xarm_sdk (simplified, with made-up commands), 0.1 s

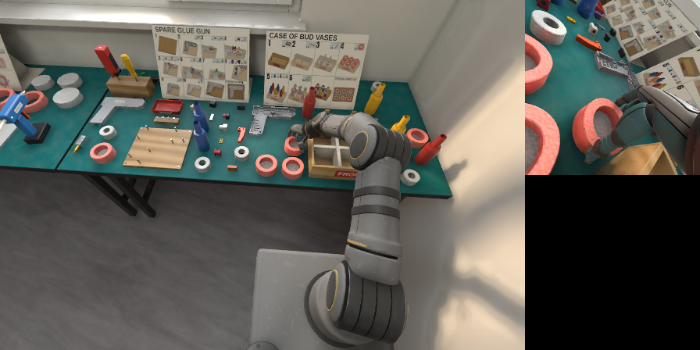R 636 79 42, 0 0 -100, 81 58 0, 53, tips 13 -7 104, 13 82 106, 5 37 56. Base. Head 4 57. Camera 10 164 771, 54 4 -84, 7 -100 0
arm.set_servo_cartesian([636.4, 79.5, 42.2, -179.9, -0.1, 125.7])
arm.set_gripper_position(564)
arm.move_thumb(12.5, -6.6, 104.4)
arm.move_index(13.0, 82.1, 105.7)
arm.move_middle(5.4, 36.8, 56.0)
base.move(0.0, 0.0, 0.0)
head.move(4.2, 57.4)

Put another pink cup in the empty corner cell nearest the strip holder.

arm.set_servo_cartesian([636.6, 78.2, 84.1, -179.9, -0.1, 125.9])
arm.set_gripper_position(404)
arm.move_thumb(12.6, -0.6, 106.1)
arm.move_index(13.0, 77.2, 106.6)
arm.move_middle(5.4, 36.8, 54.7)
base.move(-0.2, 0.0, 0.0)
